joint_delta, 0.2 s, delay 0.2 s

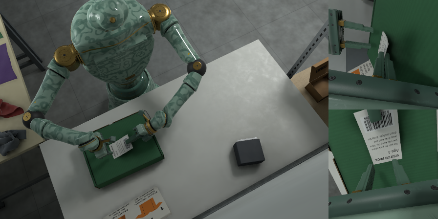R joints 85 57 -69 104 126 -109 -6, 505 -264 926, 1 22 -98, 100 -6 0, 40. L joints 90 12 -98 79 -49 30 17, 517 -163 918, -4 -91 -41, 3 41 -91, 0. Torso joints 255. Base. Camera 938 -119 2210, -35 13 -93, 46 89 -5

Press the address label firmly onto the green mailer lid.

R490483492501474508508500 L569471421494479499580501 B500500500
